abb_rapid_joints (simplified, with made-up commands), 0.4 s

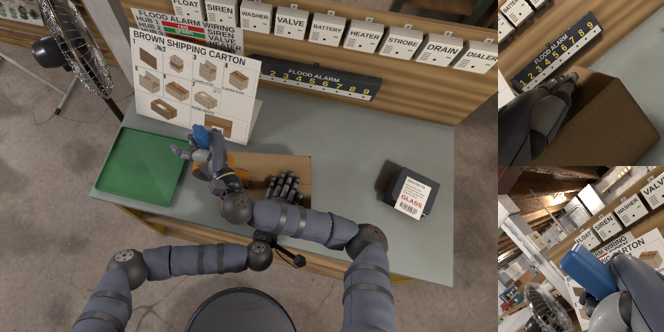R joints 50 25 -66 112 -22 -55 147, 597 47 332, 54 83 -13, 84 -51 20, 12, tips 15 8 124, 19 32 80, 6 39 65, -9 33 62, -16 23 84. L joints 48 1 -94 91 -13 -66 81, 465 -198 54, 37 -21 -91, -80 42 -42, 26, tips 50 -105 75, 27 -141 99, 5 -152 104, -16 -143 100, -40 -123 85. Torso joints 797. Base. Camera 233 -74 992, 37 -3 -93, -11 -99 -1
T_ROB_R: MoveAbsJ [49.7,25.3,-65.6,112.3,-22.0,-54.6,146.8], v10, fine, tool0;
T_ROB_R: g_MoveTo 12.4;
T_ROB_R: Set_thumb [15.0,8.2,124.4];
T_ROB_R: Set_index [18.6,32.4,80.1];
T_ROB_R: Set_middle [5.7,38.7,65.0];
T_ROB_R: Set_ring [-9.2,33.0,61.8];
T_ROB_R: Set_little [-15.6,22.8,83.5];
T_ROB_L: MoveAbsJ [48.0,0.5,-93.8,90.6,-12.6,-66.2,80.7], v10, fine, tool0;
T_ROB_L: g_MoveTo 26.3;
T_ROB_L: Set_thumb [50.3,-105.2,74.6];
T_ROB_L: Set_index [26.9,-141.2,99.5];
T_ROB_L: Set_middle [5.2,-151.6,103.7];
T_ROB_L: Set_ring [-16.5,-142.8,100.4];
T_ROB_L: Set_little [-39.8,-122.7,85.4];
Set_torso [797.1];
Set_base [0.0,0.0,0.0];

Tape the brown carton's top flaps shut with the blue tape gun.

T_ROB_R: MoveAbsJ [29.5,25.4,-42.9,117.4,-28.3,-38.8,149.8], v300, fine, tool0;
T_ROB_R: g_MoveTo 12.9;
T_ROB_R: Set_thumb [15.0,8.4,124.4];
T_ROB_R: Set_index [18.5,32.2,80.6];
T_ROB_R: Set_middle [6.2,40.4,58.9];
T_ROB_R: Set_ring [-9.4,35.4,56.3];
T_ROB_R: Set_little [-13.6,23.1,83.1];
T_ROB_L: MoveAbsJ [48.1,7.9,-96.4,103.8,-11.6,-68.7,78.0], v150, fine, tool0;
T_ROB_L: g_MoveTo 28.4;
T_ROB_L: Set_thumb [54.7,-104.1,74.0];
T_ROB_L: Set_index [27.0,-143.0,97.1];
T_ROB_L: Set_middle [4.2,-152.6,102.7];
T_ROB_L: Set_ring [-17.4,-143.5,98.8];
T_ROB_L: Set_little [-39.8,-122.7,85.1];
